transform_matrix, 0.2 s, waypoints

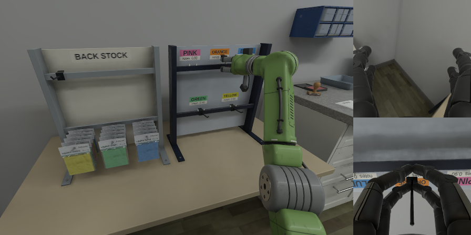R 811 -270 387, 97 20 -12, -20 98 0, 0, tips 18 -6 146, 18 7 146, -18 8 147, -18 -9 147. L 325 587 371, 52 83 -20, 85 -48 21, 126, tips 18 74 147, 18 -74 147, -18 -74 147, -18 74 147. Base. Head -5 27. Camera 125 -7 506, 89 -8 -46, -9 -100 0
right matrix: -0.122 -0.204 0.971 0.811 -0.023 0.979 0.203 -0.270 -0.992 0.003 -0.124 0.387; gripper: 0.000; thumb: 0.018 -0.006 0.146; index: 0.018 0.007 0.146; middle: -0.018 0.008 0.147; ring: -0.018 -0.009 0.147
left matrix: -0.074 0.852 0.518 0.325 0.280 -0.481 0.831 0.587 0.957 0.207 -0.202 0.371; gripper: 0.126; thumb: 0.018 0.074 0.147; index: 0.018 -0.074 0.147; middle: -0.018 -0.074 0.147; ring: -0.018 0.074 0.147
base: 0.000 0.000 0.000
head: -0.087 0.472

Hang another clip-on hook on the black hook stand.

right matrix: -0.129 -0.203 0.971 0.817 -0.021 0.979 0.202 -0.270 -0.991 0.006 -0.131 0.374; thumb: 0.018 -0.003 0.144; index: 0.018 0.004 0.144; middle: -0.018 0.001 0.144; ring: -0.018 -0.002 0.144
left matrix: -0.075 0.852 0.518 0.325 0.280 -0.480 0.831 0.586 0.957 0.207 -0.203 0.371
head: -0.088 0.474
